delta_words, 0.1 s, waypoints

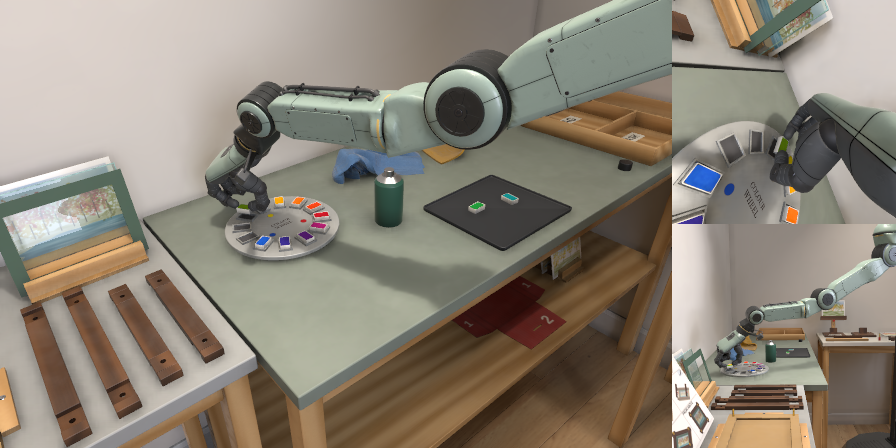R -201 496 871, 18 95 25, -90 6 43, 12, tips 23 34 129, 24 77 131, 8 53 81, -13 50 72. Base. Camera 530, -2 53 85, 100 5 0

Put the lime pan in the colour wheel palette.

R right 1 down 6 away 1 tipaway 0 close 4t500502499i500497499m500500500r500499501
